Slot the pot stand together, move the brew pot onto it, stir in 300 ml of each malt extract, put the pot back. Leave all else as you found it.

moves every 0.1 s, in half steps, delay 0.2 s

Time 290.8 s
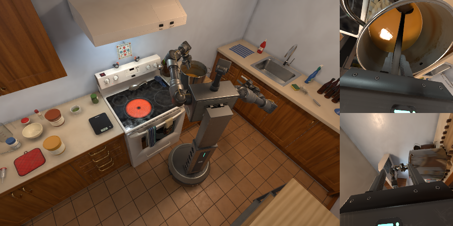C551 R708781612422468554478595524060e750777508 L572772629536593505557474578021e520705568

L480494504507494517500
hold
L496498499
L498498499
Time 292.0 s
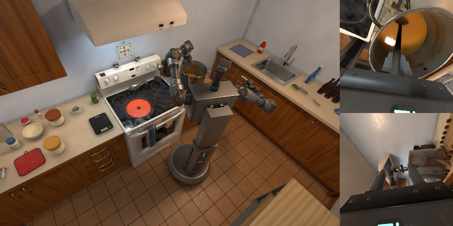C551 R708781612422468554478595524060e750777508 L569771624525597503556483581020e521700566

L572502463481506465500
L575508496497508463500
L565514533516508469500
L551518559528506477500
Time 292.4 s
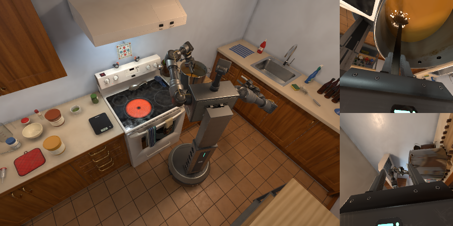C551 R708781612422468554478595524060e750777508 L581771612544588483556488582020e518705568

L519516575534502492500
L487512576534496506500
L454506561527490521500
L431500533516488530500e504460489
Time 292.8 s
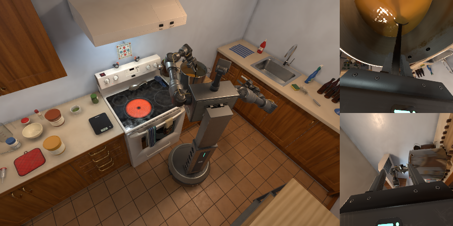C551 R708781612422468554478595524060e750777508 L589774624554584497556466576020e518713570

L422490495501488532500e502452486
L431484460487490529500e505452485
L455480434473492519500e509458486
L485480424467496507500e508468488
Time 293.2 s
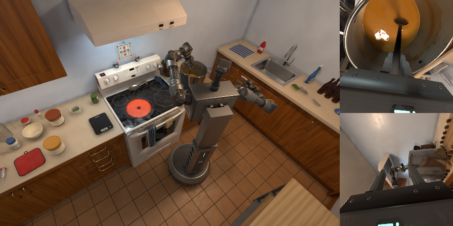C551 R708781612422468554478595524060e750777508 L576773628536593507556472578020e519707568

L520486429467500490500e497488495
L547492443474502477500e487512502
L565500474487506467500e478538510
L572508503501508463500e480556517
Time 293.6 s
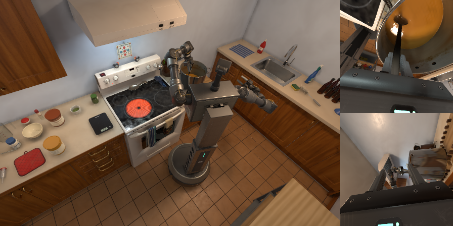C551 R708781612422468554478595524060e750777508 L575770614535593488555490583020e520701566

L564514538518508470500e491550516
L548518563529506480500e504538514
L515516576535502496500e510516507
L483512574534496511500e512494502
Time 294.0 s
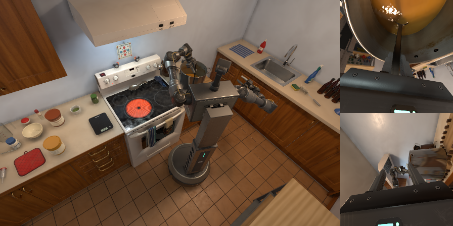C551 R707781612422468554478595524060e750777508 L587772615552584487556478580020e516710569

L448506555524490524500
L427498526512486531500
L422490489496486532500
L434484457485490529500
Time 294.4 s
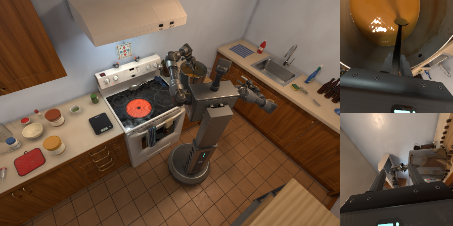C551 R708781612422468554478595524060e750777508 L583774630546589507556465575020e518710569

L462480432472494517500
L492480422465496504500
L526484429469500486500
L552492447475504473500
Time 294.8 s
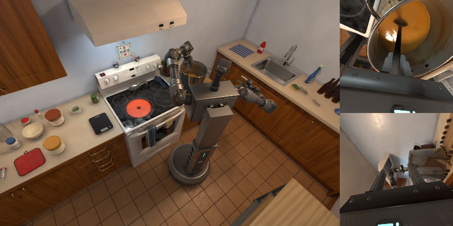C551 R708781612422468554478595524060e750777508 L572771620530595497555485582020e520701567

L567502479490508465500
L572510510505510464500
L562516544521508473500
L541518565530506484500
